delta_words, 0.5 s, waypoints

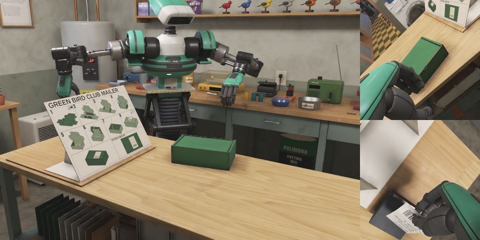R -445 312 1380, 35 72 60, -36 70 -62, 0, tips 16 42 124, 21 54 125, 3 52 125, -12 48 122, -28 50 109. L 221 323 1419, -1 100 0, 63 1 78, 36, tips 15 -21 124, 21 -72 125, 4 -72 125, -12 -74 122, -27 -75 109. Base. Camera 522, 0 28 96, 100 0 0

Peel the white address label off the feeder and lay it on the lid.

R right 1 up 21 away 1 tipnear 3 ccw 4 open 1t501512495i499494498m501495498r500500500l500500500 L near 1 open 1t500501500i500500500m500500500r500500500l500500500 B500500500
